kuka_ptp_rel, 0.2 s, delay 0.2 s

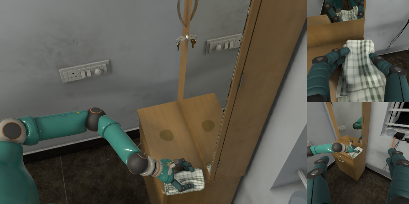R joints 63 82 50 142 98 -85 127, 425 -228 978, 78 53 -34, 56 -83 0, 126, tips 0 -75 146, 12 74 147, -12 74 147. L joints 104 38 -52 96 -156 80 -34, 722 -1 691, 79 -13 -60, -22 -97 -8, 47, tips 0 33 146, 12 -26 147, -12 -36 147. Torso joints 171. Camera 427 -601 2019, 15 58 -80, 97 -26 0

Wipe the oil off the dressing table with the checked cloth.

L: PTP_REL {A1 -1.50, A2 3.82, A3 1.30, A4 2.83, A5 1.14, A6 0.66, A7 0.14}
L: GRIP(22.3)
L: SET_thumb({thumb_x 0.0, thumb_y -12.5, thumb_z -5.0})
L: SET_index({index_x 0.0, index_y 12.3, index_z -3.1})
L: SET_middle({middle_x 0.0, middle_y 3.3, middle_z -2.9})
